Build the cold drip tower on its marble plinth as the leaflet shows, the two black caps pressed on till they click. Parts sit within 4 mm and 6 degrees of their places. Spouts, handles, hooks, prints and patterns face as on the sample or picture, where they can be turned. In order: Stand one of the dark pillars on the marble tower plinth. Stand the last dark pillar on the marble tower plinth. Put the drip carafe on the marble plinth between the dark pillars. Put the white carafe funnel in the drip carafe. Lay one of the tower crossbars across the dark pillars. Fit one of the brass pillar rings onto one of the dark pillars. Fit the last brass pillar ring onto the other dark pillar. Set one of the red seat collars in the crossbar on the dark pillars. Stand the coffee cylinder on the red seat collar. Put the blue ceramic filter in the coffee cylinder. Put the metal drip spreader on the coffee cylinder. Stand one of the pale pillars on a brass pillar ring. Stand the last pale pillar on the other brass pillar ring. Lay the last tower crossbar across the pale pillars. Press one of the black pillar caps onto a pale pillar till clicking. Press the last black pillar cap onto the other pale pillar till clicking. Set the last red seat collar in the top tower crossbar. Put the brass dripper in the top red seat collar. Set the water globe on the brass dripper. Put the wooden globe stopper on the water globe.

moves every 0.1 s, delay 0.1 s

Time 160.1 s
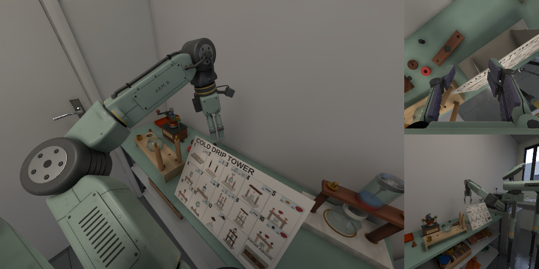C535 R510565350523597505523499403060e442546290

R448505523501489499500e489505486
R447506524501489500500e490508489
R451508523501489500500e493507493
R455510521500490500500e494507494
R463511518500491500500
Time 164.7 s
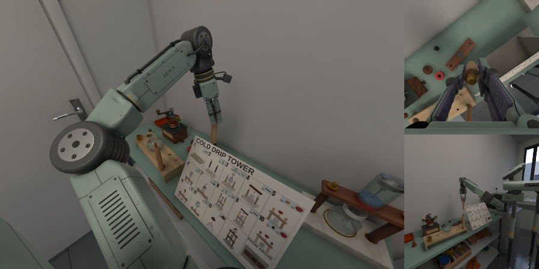C535 R517557362527596505517500402023e449542297

R548486474500509499500e516490508
R547486472500509499500e517489508
R546486472500509499500e519489508
R546486471500509499500e521489509
R546487471500508499500e522489509
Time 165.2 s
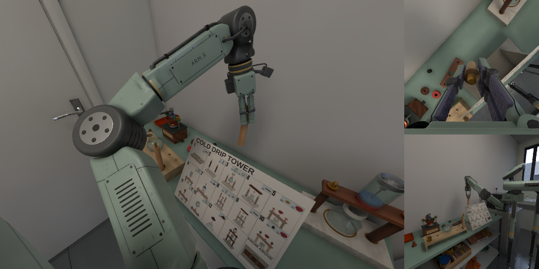C535 R542550348528596501501501400023e459536302

R547487471500508499500e525488509
R546487472499508498500e527488509
R546486472499509498500e530490511
R546485473500509498500e535498518
R546486473500509499500e538498517
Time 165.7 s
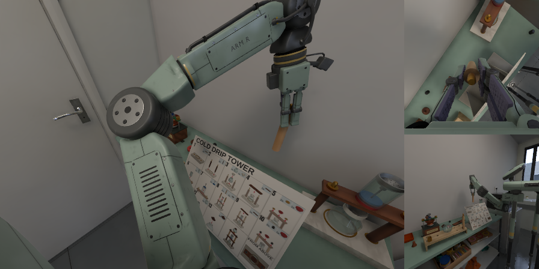C535 R566543333530595496486500401023e473529307

R547486473500509499500
R547486473500508499500e543495510
R547487472500508498500e546499511
R548489473499508498500
R548489473500508499500
